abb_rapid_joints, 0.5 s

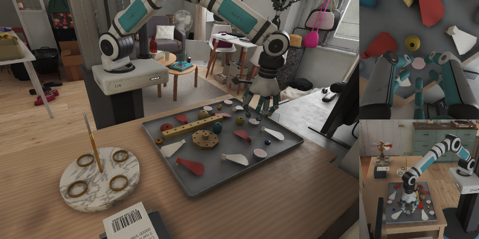R joints -31 42 76 0 62 -46, 611 331 58, 0 0 -100, 23 97 0, 46, tips 0 -31 147, 29 -10 146, 18 25 146, -19 25 146, -29 -9 146. Torso joints 580. Base. Camera 959 -258 431, -68 47 -56, 55 83 3
MoveAbsJ [-30.9,41.8,75.7,0.1,62.3,-45.9], vmax, fine, tool0;
g_MoveTo 46.1;
Set_thumb [0.0,-31.3,146.7];
Set_index [29.1,-9.6,146.4];
Set_middle [18.1,24.7,146.4];
Set_ring [-18.5,25.2,146.4];
Set_little [-29.1,-9.3,146.4];
Set_torso [579.7];
Set_base [0.0,0.0,0.0];

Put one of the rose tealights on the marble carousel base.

MoveAbsJ [-30.8,43.9,76.5,0.1,59.6,-45.5], vmax, fine, tool0;
g_MoveTo 46.3;
Set_index [29.2,-9.7,146.4];
Set_middle [18.5,25.1,146.1];
Set_ring [-18.5,25.3,146.4];
Set_little [-30.0,-9.5,146.1];
